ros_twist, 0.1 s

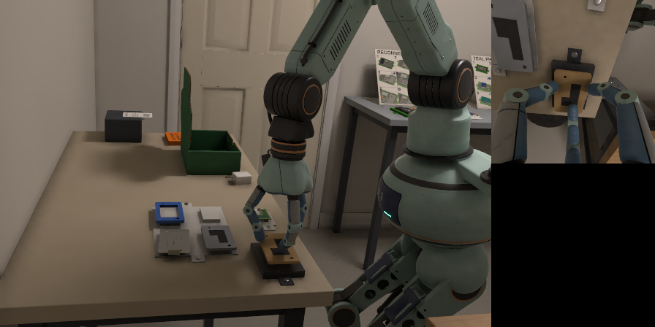R 381 363 49, -1 5 -100, -96 26 2, 43, tips 0 -34 147, 26 19 146, -20 11 144. Camera 519 1129 439, -8 -95 -32, -100 6 8

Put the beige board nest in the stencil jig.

twist: {linear: {x: -0.005, y: -0.002, z: -0.003}, angular: {x: 0.00, y: 0.00, z: 0.00}}
gripper: {position: 0.029}
thumb: {thumb_x: 0.000, thumb_y: 0.000, thumb_z: 0.000}
index: {index_x: 0.000, index_y: 0.000, index_z: 0.000}
middle: {middle_x: 0.000, middle_y: 0.000, middle_z: 0.000}
